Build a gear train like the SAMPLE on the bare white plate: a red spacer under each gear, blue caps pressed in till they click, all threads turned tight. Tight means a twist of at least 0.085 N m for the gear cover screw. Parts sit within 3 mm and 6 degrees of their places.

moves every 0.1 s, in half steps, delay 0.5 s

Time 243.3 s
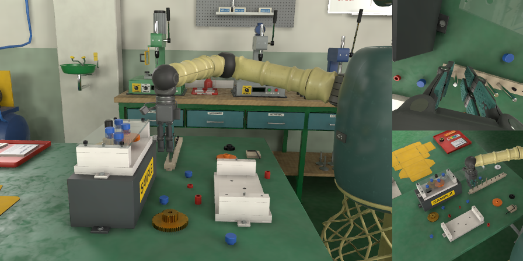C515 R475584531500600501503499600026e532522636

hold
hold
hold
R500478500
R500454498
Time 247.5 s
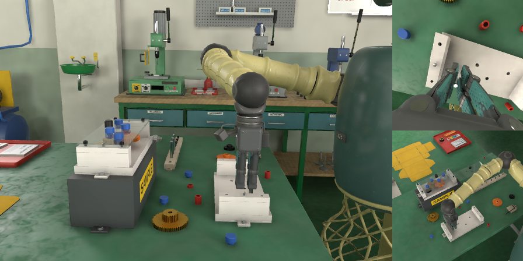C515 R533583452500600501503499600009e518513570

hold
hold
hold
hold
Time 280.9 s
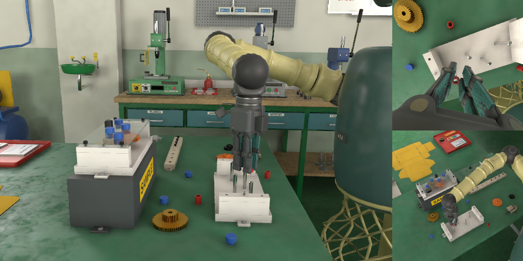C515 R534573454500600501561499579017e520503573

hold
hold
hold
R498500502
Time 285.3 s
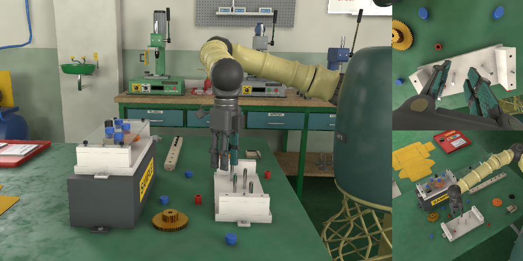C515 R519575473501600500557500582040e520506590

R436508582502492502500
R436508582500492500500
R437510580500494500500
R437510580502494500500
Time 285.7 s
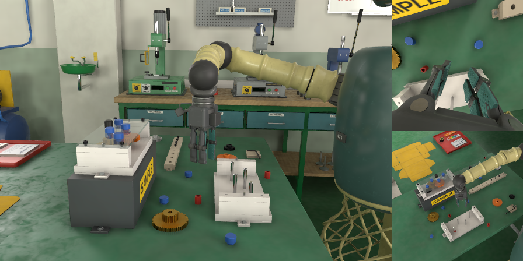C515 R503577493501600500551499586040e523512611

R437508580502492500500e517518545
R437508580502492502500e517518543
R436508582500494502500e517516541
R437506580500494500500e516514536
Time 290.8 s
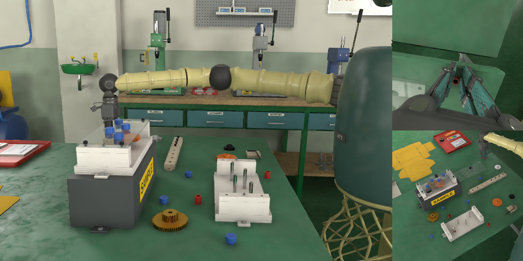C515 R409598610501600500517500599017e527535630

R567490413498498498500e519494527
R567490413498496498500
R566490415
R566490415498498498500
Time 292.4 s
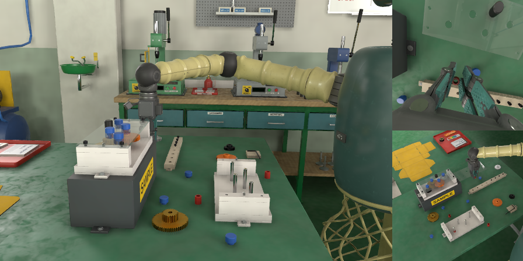C515 R460583546499600501511499599017e534521640

R566492415
R566490415498496500500
R566488415
R566490415500498498500e479490438
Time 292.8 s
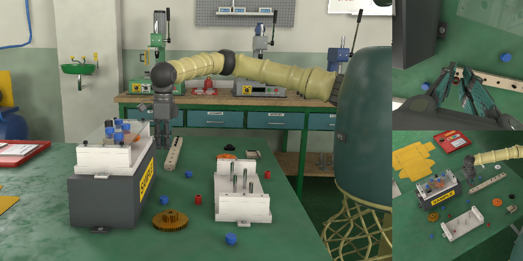C515 R475580527499600501509499600017e531519633

R566490415500498498500e480492436
R566490415e482490434
R566490416498498500500
R566492416498496500500
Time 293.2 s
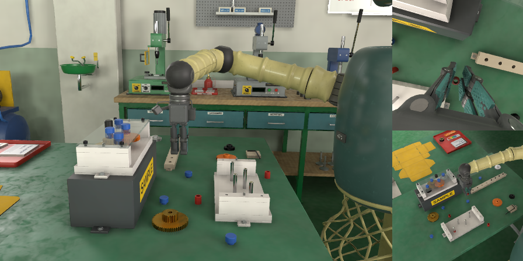C515 R492578506500600500507500600017e526514619

R566490416
R563490420500498500500
R551492436
R537494453
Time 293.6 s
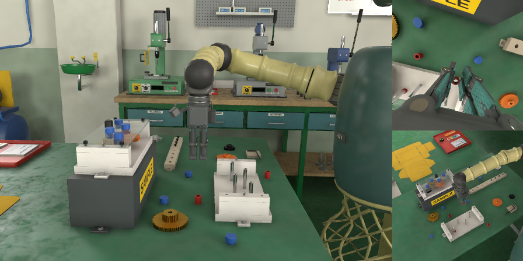C515 R507576487500600501506499600017e522511604

R519496478
R506500493
hold
hold
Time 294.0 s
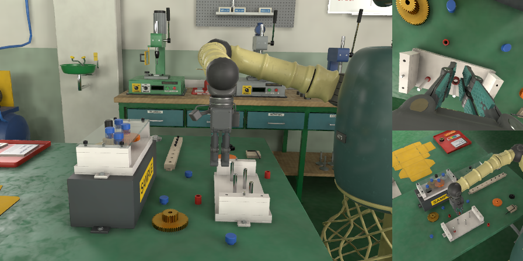C515 R519575471500600501504499600017e520508591

R500500500500498500500
hold
R500504502
R502516502
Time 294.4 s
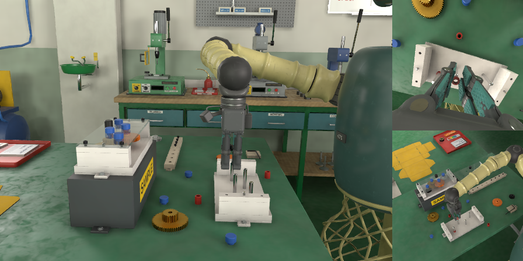C515 R524574465500600501504499600017e520507584

R502522500
R500520498
R500520498e496516501
R502524500e495520503
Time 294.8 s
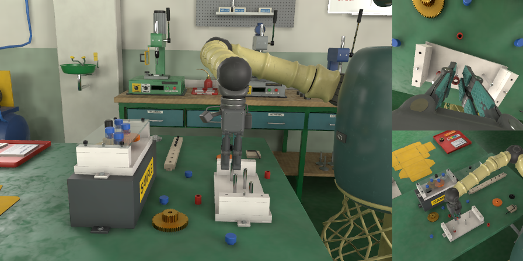C515 R524574465500600501503499600017e520507585

R502532500
R500538500
R500540500
R500540500
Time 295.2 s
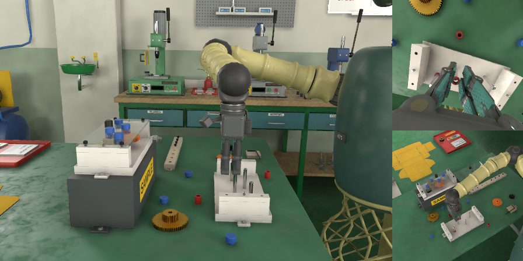C515 R524578465500600501503499600017e519509584

R500536500
R500526500
R502514500
hold
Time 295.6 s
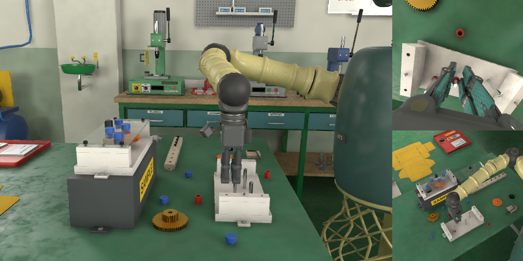C515 R524586465500600501503499600017e518514584

hold
hold
R502500500500500500511
hold
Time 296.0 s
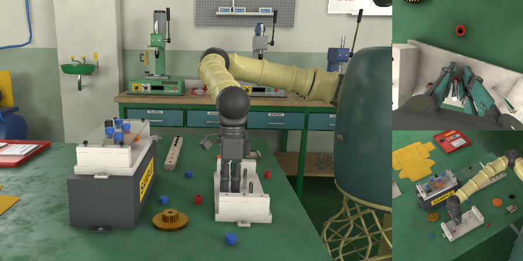C515 R524593465500600501503499600017e517517584

R500500500
hold
hold
hold
hold
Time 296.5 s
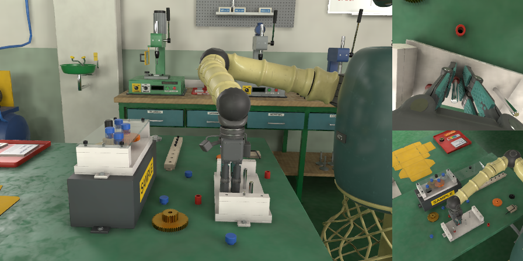C515 R524593465500600500503500600020e517517584

hold
R502500500
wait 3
R496480499
R488458499500502500512
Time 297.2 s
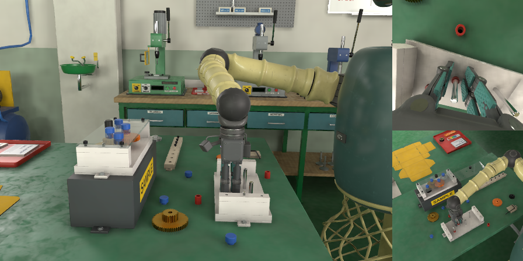C515 R524593465500600500503500600028e517517584

R464452496500506500500
R436462492500510500500
R416486489500514498500e498506491
R410506488500514500500e495518487
R426514490500512502500e495516485
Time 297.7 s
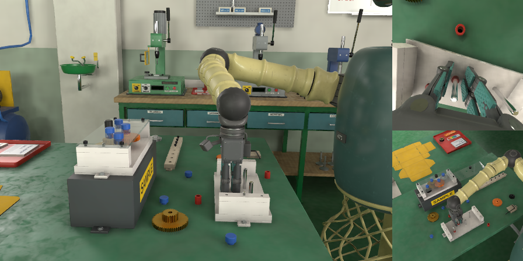C515 R524592465500600500503500600028e517517584

R446510492500508502500e497510487
R472504496500504502500
R492502500
hold
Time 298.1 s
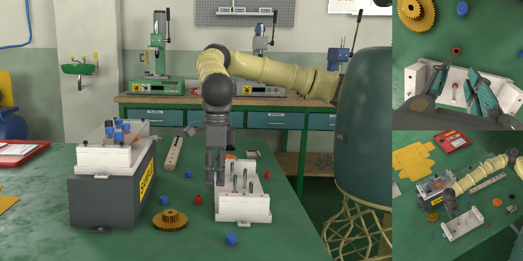C515 R512584464501600500510500599040e518514583

hold
R503514497
R503528495502500500494
R503534497
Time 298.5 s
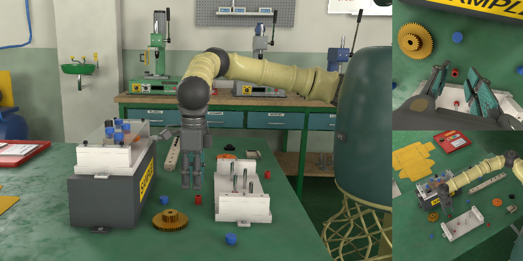C515 R499586462501600500517500599040e517517580

R500534498500500500500
R500532498
R500526500
R502514500
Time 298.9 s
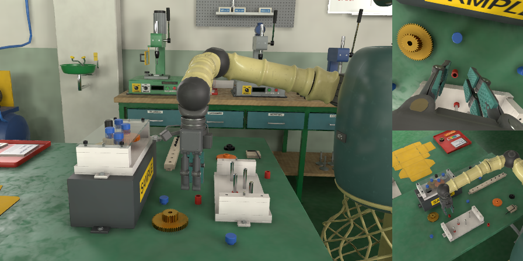C515 R499587462500600500517500599040e517517580

R502504500
hold
R500500500500500500475
hold
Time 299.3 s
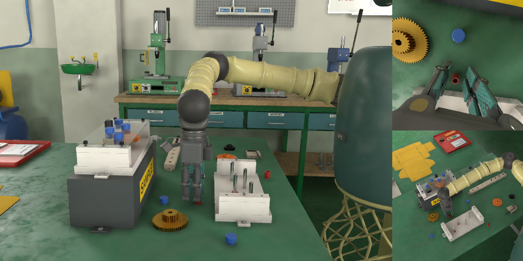C515 R499595461500600501517499599034e516521579

hold
hold
hold
hold
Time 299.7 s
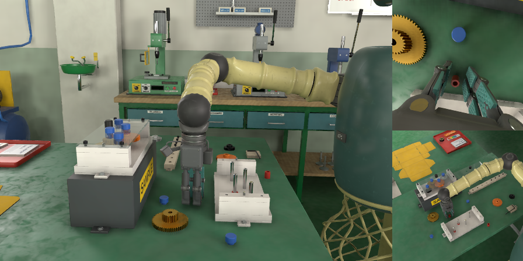C515 R500597462500600501517499599034e516522579

R502480500
R504460501
R513442505
R526434510
R547438521
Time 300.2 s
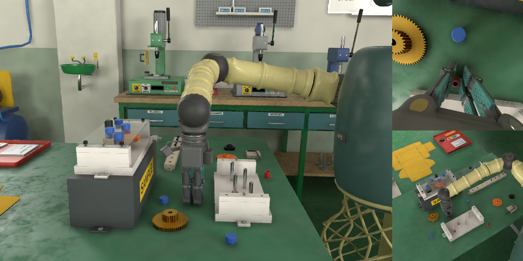C515 R499597462500600501517499599017e516522579

R565448529e510470537
R576458534e510478539
R580466536
R580472535
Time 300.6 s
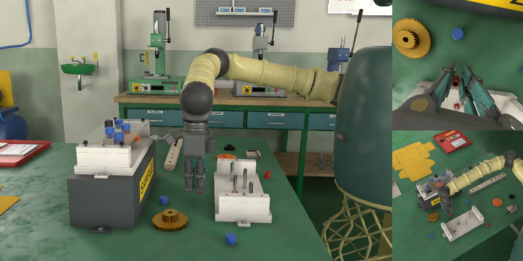C515 R502587462500600500517500599017e517517580

R575476533
R560486526
R541498517
R521502509
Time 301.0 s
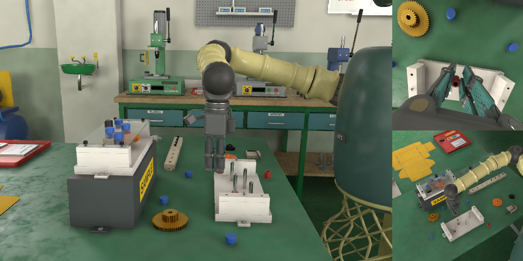C515 R516576469499600500517500599017e519510588

R508502502500500498500
hold
hold
R498510500
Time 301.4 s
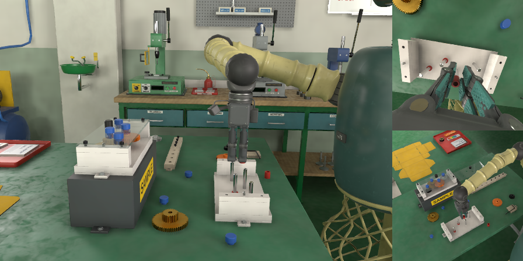C515 R531572476499600500517500599017e522505595

R498522498
R500522498
R500520500
R502522500
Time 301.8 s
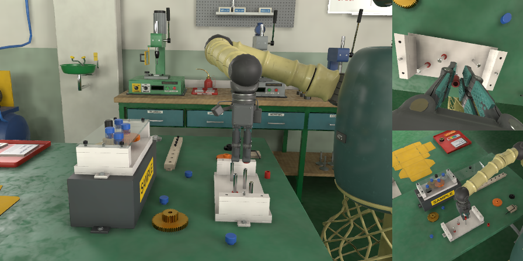C515 R533573477500600501517499599017e522505596

R500528500
R500536500
R500540498
R502540498e492528498
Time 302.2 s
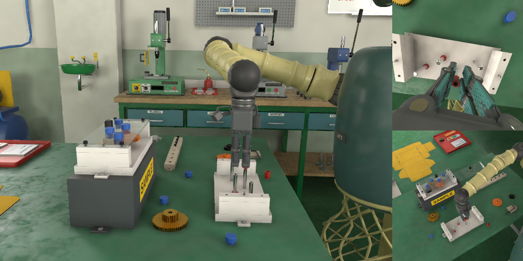C515 R532577477500600501517499599017e521506595

R500538500
R500532500
R500520500
R502510500
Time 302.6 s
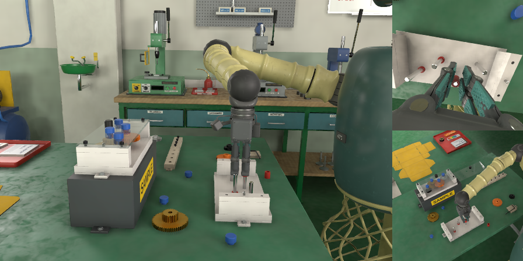C515 R532584477500600501517499599017e520509595

hold
hold
R500502500500500500511
hold
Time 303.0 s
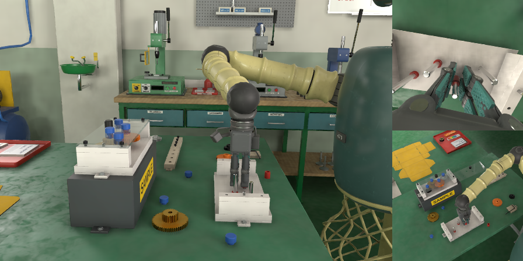C515 R532592476500600501517499599017e519515594

hold
hold
R502498498
hold
hold
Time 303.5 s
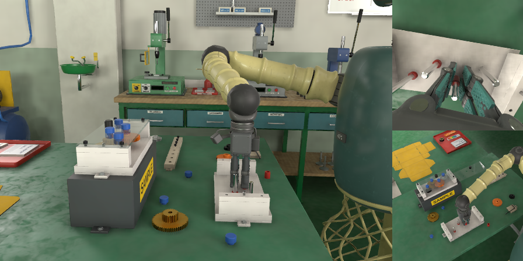C515 R532592477500600501517499599019e519515594

hold
R500476500
R500450500
R502430502
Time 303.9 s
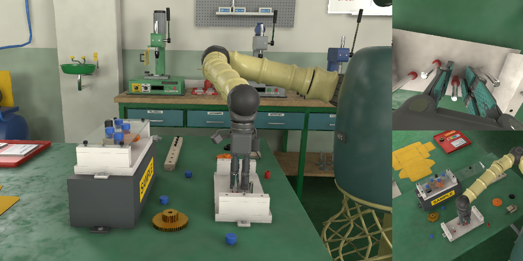C515 R533592477500600501517499599028e519515594

R506422508500504500506
R514434520500522500500
R523456534500542500500e517468535
R533478544500558498500e517474543
R538496552500570498500e520474548
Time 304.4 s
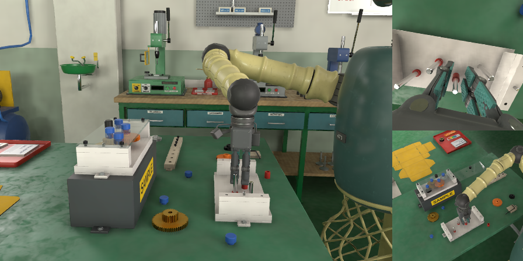C515 R532587477500600500517500599028e520512595

R541506554502576498500e522474548
R544510559502576498500e524476548
R544512559500576500500e525476551
R544512559500576500500e527474551
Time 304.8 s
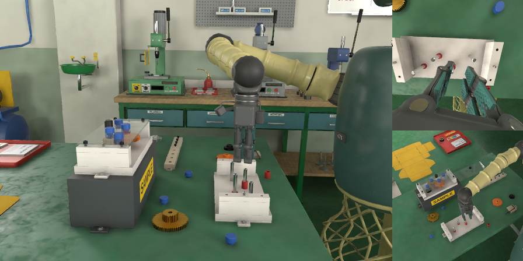C515 R536573481500600500533500594028e523503600

R542514559500576498500e528478547
R541516554502576498500e525482543
R537520547502570498500
R530528540500560498500
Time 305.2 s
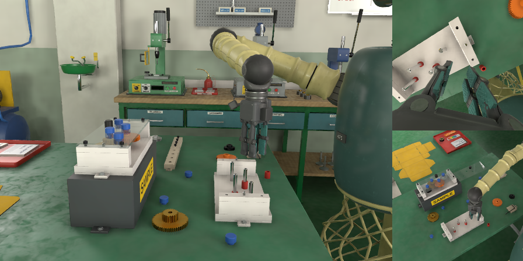C515 R545574493500600501578500562034e528497611

R521536527500534500500
R513542517
R507528506500502498500
R502508500
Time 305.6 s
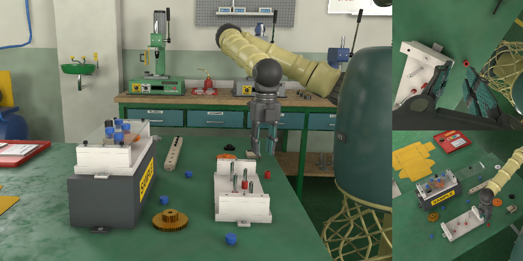C515 R554577506500600500600500508034e534492621

hold
hold
R500514498
R501528496
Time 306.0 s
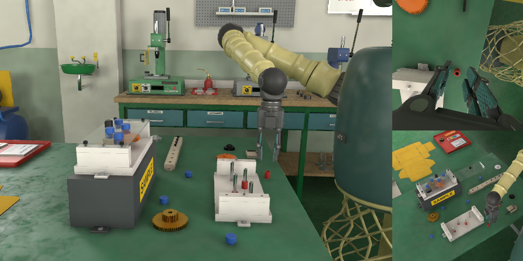C515 R559585513500600500598500480034e536493625

R503534495e485522486
R503534497e487520487
R502532498e488518489
R500528498e490518492
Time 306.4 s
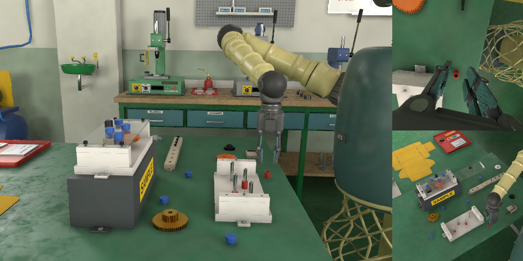C515 R559586513501600500598499479034e535493626

R500518500e495510495
Re500502498
hold
R502498498500500502475
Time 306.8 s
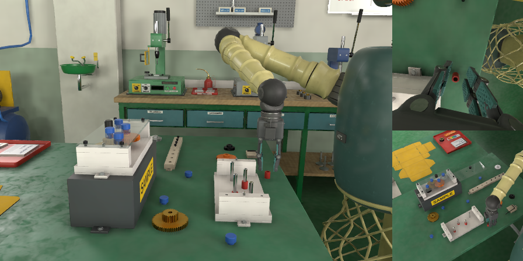C515 R560594512501600500598499479034e532498623

hold
hold
hold
hold
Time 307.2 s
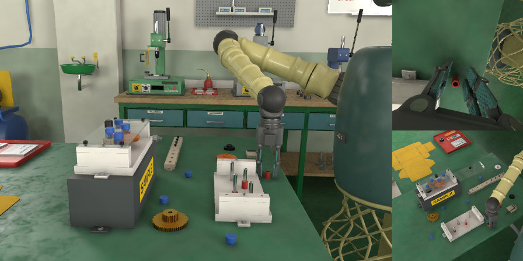C515 R560597512501600500598499479034e531499622

hold
R500476500
R498450500
R493430496e520468513
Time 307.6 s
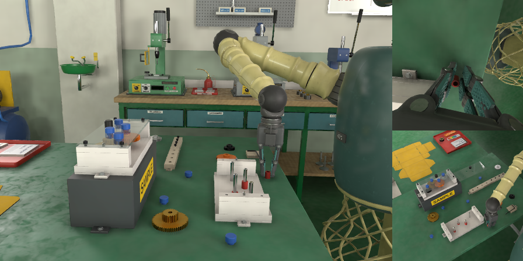C515 R560597512500600500598500479017e531499622

R486424491500496498500e518470510
R477438485500476498500e510482502
R470458479500452500500e499500496
R463474475500438500500e490514490
R457484474500432500500e485520484
